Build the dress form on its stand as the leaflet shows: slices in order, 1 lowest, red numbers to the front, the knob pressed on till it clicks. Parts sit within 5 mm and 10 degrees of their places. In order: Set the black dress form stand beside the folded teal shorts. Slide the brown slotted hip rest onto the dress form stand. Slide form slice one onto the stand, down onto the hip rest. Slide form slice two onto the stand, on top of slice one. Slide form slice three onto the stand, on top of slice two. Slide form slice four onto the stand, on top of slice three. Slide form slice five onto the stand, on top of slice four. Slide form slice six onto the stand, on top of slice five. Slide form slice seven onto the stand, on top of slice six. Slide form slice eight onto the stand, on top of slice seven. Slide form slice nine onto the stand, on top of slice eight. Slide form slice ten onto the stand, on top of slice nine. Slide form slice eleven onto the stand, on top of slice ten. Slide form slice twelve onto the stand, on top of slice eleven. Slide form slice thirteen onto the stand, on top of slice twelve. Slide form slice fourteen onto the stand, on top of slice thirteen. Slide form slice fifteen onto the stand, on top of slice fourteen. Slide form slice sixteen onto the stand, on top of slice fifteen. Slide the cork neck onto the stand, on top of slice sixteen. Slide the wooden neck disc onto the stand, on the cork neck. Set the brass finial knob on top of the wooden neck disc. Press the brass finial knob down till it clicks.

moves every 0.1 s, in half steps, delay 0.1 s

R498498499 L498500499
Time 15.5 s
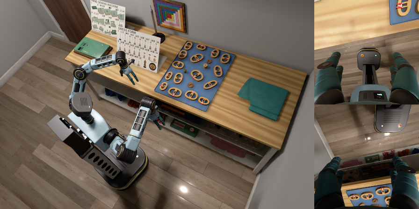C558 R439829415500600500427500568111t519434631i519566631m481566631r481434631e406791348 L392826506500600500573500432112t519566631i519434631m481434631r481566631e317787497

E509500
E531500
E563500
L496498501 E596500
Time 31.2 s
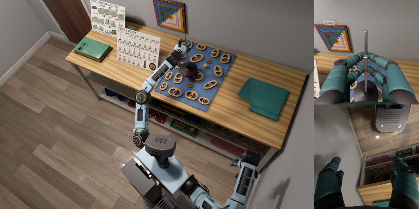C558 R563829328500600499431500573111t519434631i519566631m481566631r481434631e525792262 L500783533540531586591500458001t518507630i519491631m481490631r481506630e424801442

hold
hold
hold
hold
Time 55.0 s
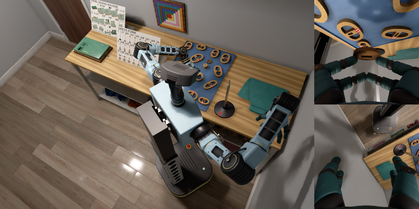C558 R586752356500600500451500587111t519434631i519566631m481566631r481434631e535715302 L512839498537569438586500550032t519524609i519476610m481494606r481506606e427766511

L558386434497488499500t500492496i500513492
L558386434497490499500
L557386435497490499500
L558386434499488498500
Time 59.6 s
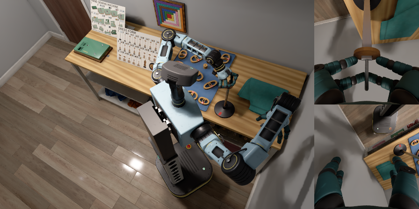C558 R587753356500600500451500587111t519434631i519566631m481566631r481434631e535715302 L564797446549574454568500573032t519525610i519476609m481493607r481507606e475753517

L497596502
L497604502
L496610500i500508496m500502499r500498499
L496610500t500494497i500509495m500503498r500497498
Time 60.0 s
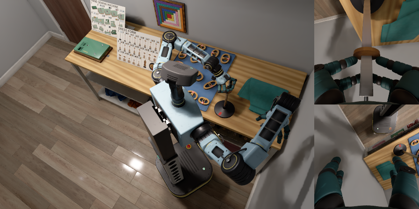C558 R586753356500600500451500587111t519434631i519566631m481566631r481434631e535715302 L564811446552571451569500573032t519524610i519476610m481493606r481507607e475758517

L496610500i500510494m500504497r500496497
L496610500t500493496i500511493m500505496r500495496e524540493
L496610500t500492495i500513492m500506496r500495496
L496610500t500491495r500495496
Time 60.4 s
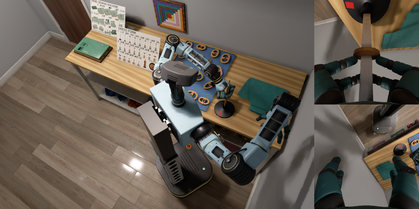C558 R587753356500600500451500587111t519434631i519566631m481566631r481434631e535715302 L564829446552570451569500573032t519524609i519476610m481494606r481506606e477766517

L496608500
L496604500
L496586500
L497564502e514530489
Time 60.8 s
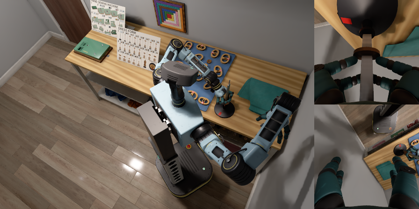C558 R587753356500600500451500587111t519434631i519566631m481566631r481434631e535715302 L564847446552570451569500573032t519524609i519476610m481494606r481506606e481774515

L497538502
hold
hold
hold
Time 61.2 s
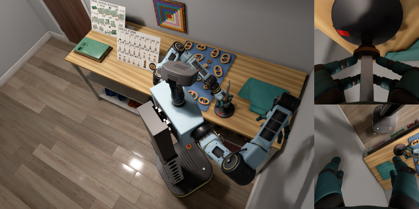C558 R587753356500600500451500587111t519434631i519566631m481566631r481434631e535715302 L564855446552570451569500573032t519524609i519476610m481494606r481506606e483778513

hold
E500502
E498517
E495541
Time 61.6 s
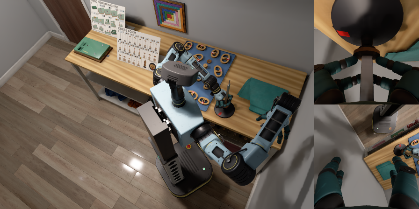C558 R587753356500600500451500587111t519434631i519566631m481566631r481434631e535715302 L564855446552570451569500573032t519524609i519476610m481494606r481506606e483778513

E492560
E492561
E495542
hold
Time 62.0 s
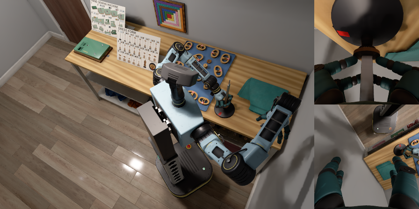C558 R587753356500600500451500587111t519434631i519566631m481566631r481434631e535715302 L564855446552570451569500573032t519524609i519476610m481494606r481506606e483778513

Lm500504496r500496496
Lm500503496r500497496
Lm500504496r500496496
Lm500502496r500498496
Lm500503497r500497497
Lt500492496i500513493m500503498r500497498
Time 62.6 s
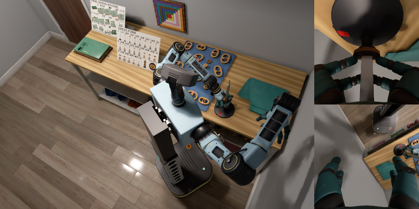C558 R587753356500600500451500587111t519434631i519566631m481566631r481434631e535715302 L564855446552570451569500573032t519524609i519476610m481494604r481506604e483778513

Lt500499505i500506503m500497508r500503508
Lt500513517i500490518m500475525r500525525
Lt500530521i500468521m500451527r500549527
Lt500541515i500462518m500447519r500553519
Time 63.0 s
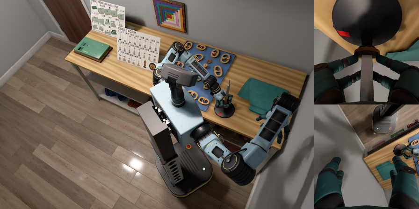C558 R586752356500600500451500587111t519434631i519566631m481566631r481434631e535715302 L563855446552571452568500573040t519531621i519474619m481483620r481517620e482778514

Lt500529506
Lm500481499r500519499
Li500491499m500490498r500510498
hold
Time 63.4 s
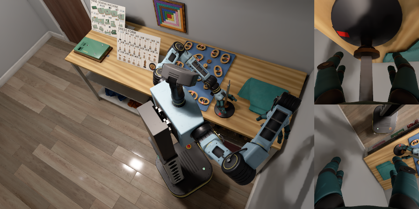C558 R587753356500600500451500587111t519434631i519566631m481566631r481434631e535715302 L563855446552571451568500573111t519566631i519439632m481438633r481562633e483778513

L494496502t500493500i500505499m500503499r500496499
L479488516t500488499i500511499m500511499r500489499
L463478534t500490499m500511499
L441466563500498500500i500504499m500509499r500491499
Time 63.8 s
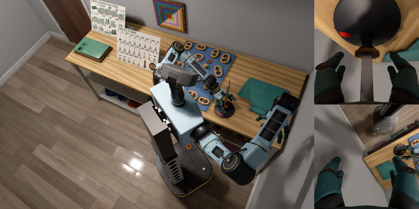C558 R587753356500600500451500587111t519434631i519566631m481566631r481434631e535715302 L562854447552571451569500573098t519557631i519443631m481441632r481558632e482778514

L426458584500494500500t500496500i500504500m500504500r500496500
L427464608498484501500i500504501
L434476622499474503500t500491501i500513501m500510501r500489501
L447488635501466504500t500496501i500506501m500506501r500493501
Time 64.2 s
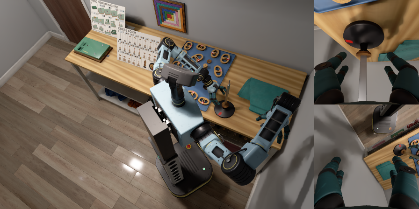C558 R586752356500600500451500587111t519434631i519566631m481566631r481434631e535715302 L551849461554571454565500576087t519552631i519448631m481447631r481552631e467771518

L456496641502462506500t500501500i500498500m500500499r500501500
L461500645502458506500i500494499m500496499r500505499
L463502644502458506500
L461502645502458506500
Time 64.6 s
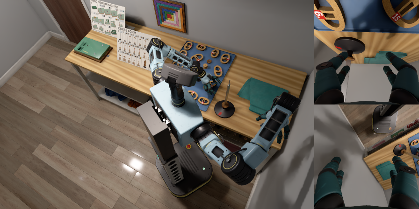C558 R586753356500600500451500587111t519434631i519566631m481566631r481434631e535715302 L545848484560572466547501588085t519551631i519450632m481450631r481550631e449769518

L462502647502456506500
L462500647502456506500
L464500646502456506500
L464502646502458506500
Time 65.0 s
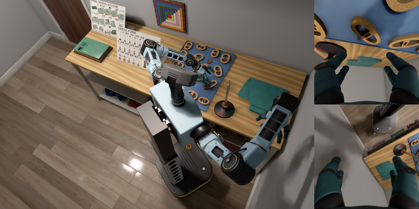C558 R586752356500600500451500587111t519434631i519566631m481566631r481434631e535715302 L539848508564575482525502597087t519551631i519448631m481449631r481552631e439768516

L464502646502458506500
L463502644502456506500
L464500646502456506500
L466500645502456506500
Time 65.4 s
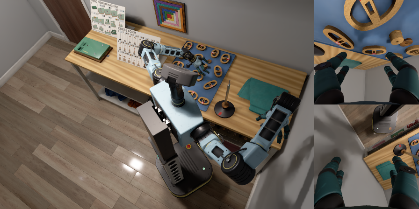C558 R586752356500600500451500587111t519434631i519566631m481566631r481434631e535715302 L533849531564577497502503600087t519551631i519448631m481449631r481552631e435768515

L466500645502456506500
L466502645502456506500
L466504642502456506500
L467512636503460505500
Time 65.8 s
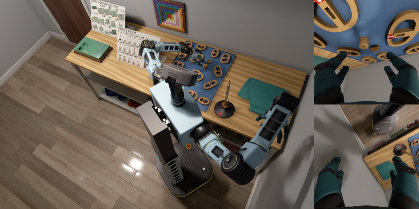C558 R586752356500600500451500587111t519434631i519566631m481566631r481434631e535715302 L527849555560579511478503598087t519551631i519448631m481449631r481552631e436768515

L471522620503464505500e551506516
L475532590503472505500
L483534561502480503500
L489524534
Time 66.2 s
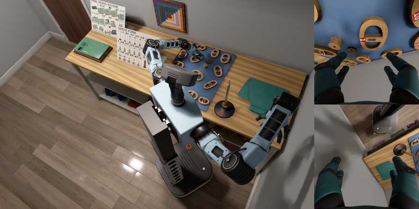C558 R586752356500600500451500587111t519434631i519566631m481566631r481434631e535715302 L523853573555580522461501592087t519551631i519448631m481449631r481552631e443769517

L495514515
hold
hold
hold
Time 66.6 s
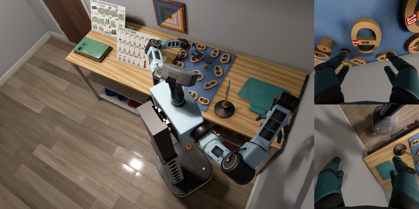C558 R586752356500600500451500587111t519434631i519566631m481566631r481434631e535715302 L522856577554581525457501591087t519551631i519448631m481449631r481552631e446770518

hold
hold
hold
L502496496
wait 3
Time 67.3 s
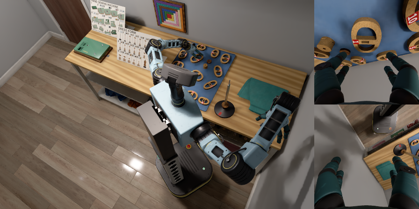C558 R586752356500600500451500587111t519434631i519566631m481566631r481434631e535715302 L522856577554581525457501590087t519551631i519448631m481449631r481552631e446770518

L498498497
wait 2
L498510497
L498526497501502502500
L498540497
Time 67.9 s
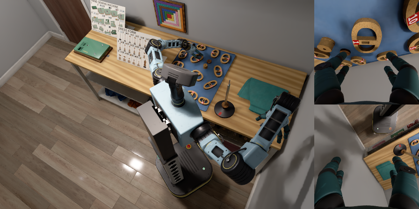C558 R586752356500600500451500587111t519434631i519566631m481566631r481434631e535715302 L522857576554581525457501591087t519551631i519448631m481449631r481552631e446770518

L498548497
L497548499
L497544499
L496534498
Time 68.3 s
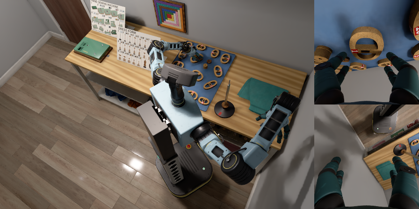C558 R586752356500600500451500587111t519434631i519566631m481566631r481434631e535715302 L522864576553581524458500591087t519551631i519448631m481449631r481552631e450774518

hold
L499508498
hold
hold
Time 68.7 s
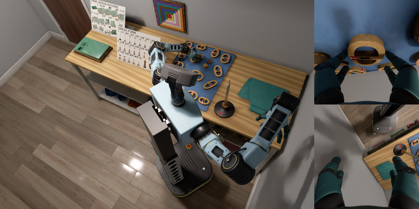C558 R586752356500600500451500587111t519434631i519566631m481566631r481434631e535715302 L522868576553581524458500591087t519551631i519448631m481449631r481552631e451776518

hold
Lt500491500i500510500
Li500513500
Lt500493500i500512500
hold
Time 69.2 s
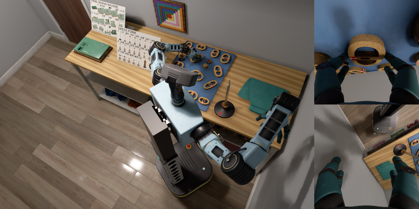C558 R586752356500600500451500587111t519434631i519566631m481566631r481434631e535715302 L522868576553581524458500591072t519545631i519456631m481449631r481552631e452776518

Lt500497500i500510500
Lt500495499i500514499
Lt500493499i500518499
Lt500491499i500520498
Lt500488500i500520498
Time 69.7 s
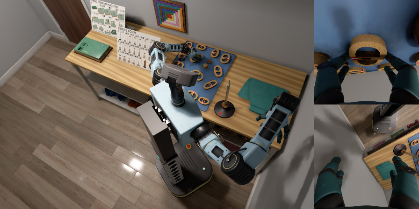C558 R586752356500600500451500587111t519434631i519566631m481566631r481434631e535715302 L522868576553581524458500591070t519546630i519459631m481449631r481552631e452776518

Lt499485501i500520498
hold
hold
L499472498
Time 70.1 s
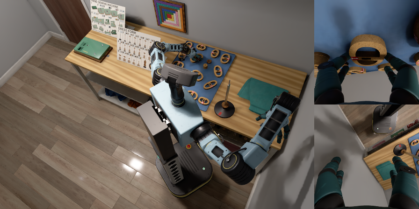C558 R586752356500600500451500587111t519434631i519566631m481566631r481434631e535715302 L522868576553581524458500591069t518545631i519459631m481449631r481552631e452776518

L499446496
L503414483500504500500
L509398463500510500500
L518392436500518500500
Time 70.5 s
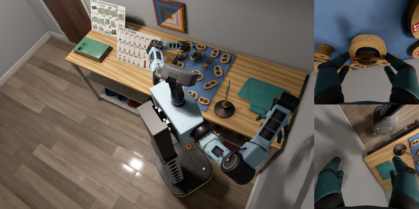C558 R586752356500600500451500587111t519434631i519566631m481566631r481434631e535715302 L522859575554581524459500591069t518545631i519459631m481449631r481552631e448772518

L524394413500526500500
L530396396500530500500
L531398391500534500500
L532400388500534500500
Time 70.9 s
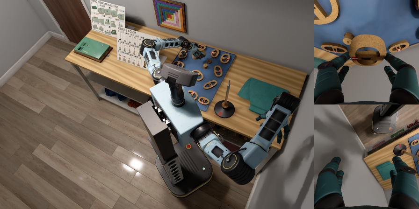C558 R586752356500600500451500587111t519434631i519566631m481566631r481434631e535715302 L526843562556581517471500596069t518544631i519459631m481449631r481552631e438767516

L532400388500536500500
L534400387500536500500
L534400387500536500500
L534400387499534498500
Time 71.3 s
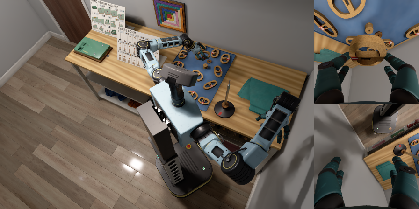C558 R586752356500600500451500587111t519434631i519566631m481566631r481434631e535715303 L532827545558581507490499599069t518544631i519459631m481449631r481552631e431766513

L532402388497534499500
L532402388498536501500
L531402387498536501500
L532400385500536500500
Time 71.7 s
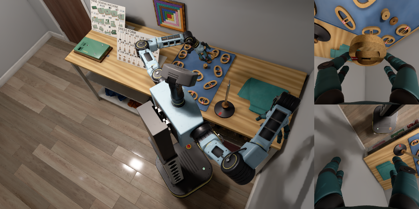C558 R586752356500600500451500587111t519434631i519566631m481566631r481434631e535715303 L537812527558581496508499600069t518544631i519459631m481449631r481552631e430765513

L532400385500536500500
L534400387499536498500
L532402385497536499500e552466514
L532402385497536499500
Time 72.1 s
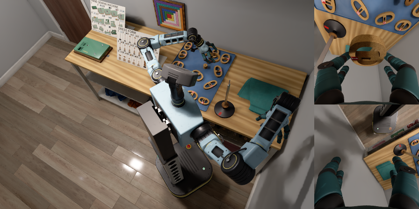C558 R586752356500600500451500587111t519434631i519566631m481566631r481434631e535715303 L543796509557581486526499597069t518544631i519459631m481449631r481552631e435762515

L531402387498534501500
L532402388500534500500
L532404385500534500500
L535414382499534498500
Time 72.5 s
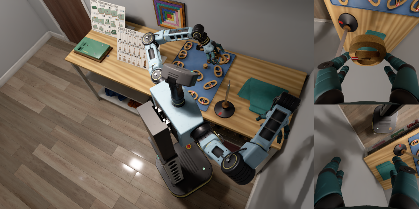C558 R586752356500600500451500587111t519434631i519566631m481566631r481434631e535715302 L548780491553581475543499590069t518544631i519459631m481449631r481552631e445755517

L534428377499532498500e585444495
L535450374497530499500e583450491
L534470373498526501500e584452486
L534488373497524499500e583458481
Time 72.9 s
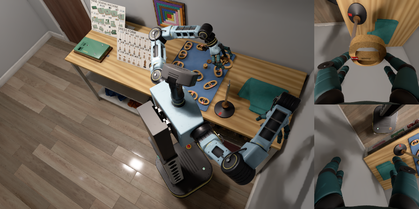C558 R586753356500600500451500587111t519434631i519566631m481566631r481434631e535715302 L554770472548581466558499581069t518544631i519459631m481449631r481552631e458747517

L533500378499520498500e582468480
L527506399499516498500e569476481
L519506423499512498500
L511504455499508498500
